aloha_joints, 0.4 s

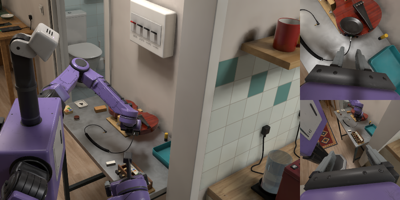R joints 146 93 51 127 121 87 -95, 354 -195 369, -6 84 -54, 97 17 16, 94. L joints 119 74 39 123 21 107 96, 424 434 114, 14 56 -82, 97 -23 0, 36. Torso joints 830. Base. Camera 311 -1012 1123, 12 86 -49, 99 -11 5
[2.078, 1.298, 0.674, 2.152, 0.363, 1.859, 1.681, 0.38, 2.551, 1.623, 0.890, 2.222, 2.113, 1.516, -1.652, 1.00, 0.830, 0.000, 0.000, 0.000]

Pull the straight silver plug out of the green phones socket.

[2.063, 1.301, 0.672, 2.131, 0.365, 1.838, 1.687, 0.35, 2.551, 1.623, 0.890, 2.222, 2.113, 1.516, -1.652, 1.00, 0.830, 0.000, 0.000, 0.000]
